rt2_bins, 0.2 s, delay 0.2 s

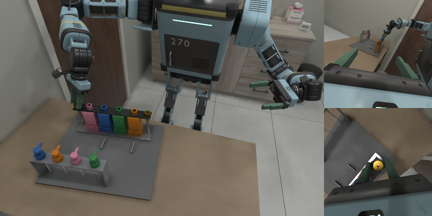R 514 -398 953, 31 -17 -93, -47 -88 0, 40. L 331 323 1052, 38 -92 -7, -92 -39 8, 110. Base. Camera 1041 139 1560, -70 -20 -69, -30 95 3

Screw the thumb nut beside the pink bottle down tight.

0 129 128 127 141 150 129 163 128 128 128 128 128 128 0 128 128 128
